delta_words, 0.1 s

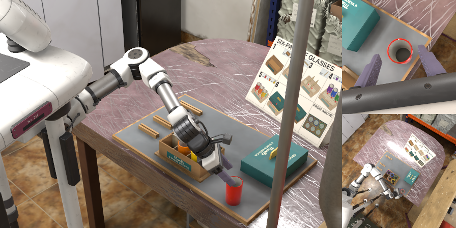R 175 1039 1172, 61 79 1, 1 0 -100, 68. Base. Camera 1175, -1 57 82, 100 1 0

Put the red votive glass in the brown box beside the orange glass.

R right 9 down 19
